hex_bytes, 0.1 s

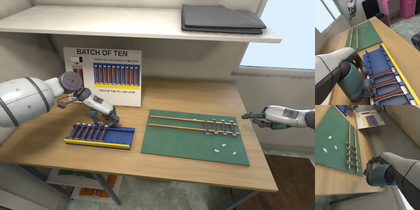R 468 539 413, 10 91 41, -80 -18 57, 0, tips 44 96 117, 40 136 149, 8 49 80. L -246 601 448, -1 99 -14, -100 -1 -3, 7, tips 24 -39 134, 26 -78 136, 9 -55 92. Base. Head 0 46. Camera 630, 0 72 70, 100 0 0

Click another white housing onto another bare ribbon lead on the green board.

800800800800800800FFF8008008008008008008008008008058007DF800800800F12800800800800800800800800800800800800800800
